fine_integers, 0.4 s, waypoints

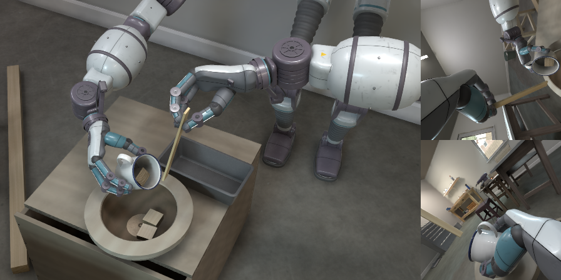R 711 -376 506, 11 95 -30, 99 -13 -7, 74, tips 22 10 153, 30 106 155, 6 104 155. L 746 -238 761, 90 -28 -34, 25 96 -15, 0, tips 23 -47 153, 30 -68 154, 6 -66 153. Camera 1464 14 1483, -68 -18 -71, -31 95 5
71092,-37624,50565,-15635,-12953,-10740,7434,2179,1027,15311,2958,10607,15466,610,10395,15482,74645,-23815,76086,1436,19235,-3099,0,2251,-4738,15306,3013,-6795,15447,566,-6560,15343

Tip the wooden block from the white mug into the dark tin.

69047,-36811,51267,-15965,-13454,-10494,5958,2463,3934,15004,2958,8656,15348,649,9485,15264,78096,-13923,73155,-245,19202,-4536,0,2362,-6837,14507,2926,-5600,14953,654,-5753,14940
